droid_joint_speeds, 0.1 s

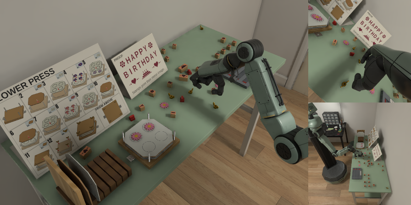R joints -32 20 113 16 -99 -23, 516 351 60, 5 -2 -100, 48 88 1, 26, tips 22 25 129, 22 88 131, 8 52 89, -13 49 80. Torso joints 535. Base. Camera -359 512 823, 72 4 -69, 5 -100 -1

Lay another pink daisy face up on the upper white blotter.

[0.49, 0.10, -0.22, 0.32, -0.01, -0.39, 0.77, 0.000, 0.000, 0.000, 0.000, 0.000, 0.000, 0.000, 0.000, 0.000, 0.000, 0.000, 0.000, 0.000, 0.000, 0.000, 0.00]
